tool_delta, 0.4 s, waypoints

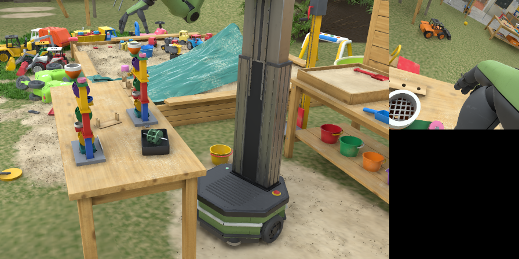R -269 374 1883, -2 100 -6, -100 -2 0, 96, tips 15 -12 123, 21 104 125, 4 106 126, -13 105 121. Base. Camera 776, 1 42 91, 100 -1 0

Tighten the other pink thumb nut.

R501493486500482472500t500499500i500502500m500500500r500502500 B500500500
